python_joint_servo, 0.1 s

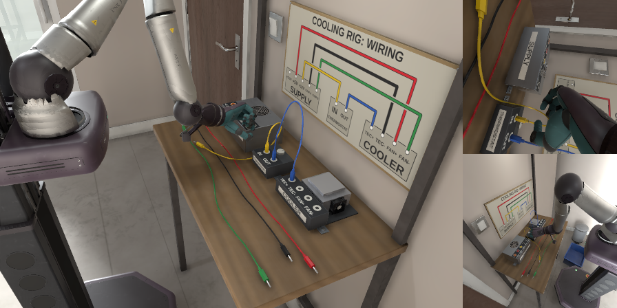R joints -38 60 -28 123 -6 -65 -39, 560 96 107, 76 -33 -56, 43 90 6, 12, tips 17 28 106, 18 66 108, 6 44 74, -10 41 66, -22 39 60. Torso joints 817. Base. Camera 269 -743 660, 20 79 -58, 97 -25 0
arm.servo_j([-0.659, 1.041, -0.488, 2.139, -0.101, -1.134, -0.681])
arm.gripper.move(0.012)
arm.move_thumb(0.017, 0.028, 0.106)
arm.move_index(0.018, 0.066, 0.108)
arm.move_middle(0.006, 0.044, 0.074)
arm.move_ring(-0.010, 0.041, 0.066)
arm.move_little(-0.022, 0.039, 0.060)
torso.move(0.817)
base.move(0.000, 0.000, 0.000)

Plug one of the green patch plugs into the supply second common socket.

arm.servo_j([-0.709, 0.910, -0.412, 2.218, 0.028, -1.019, -0.601])
arm.move_index(0.017, 0.067, 0.108)
arm.move_little(-0.021, 0.039, 0.059)
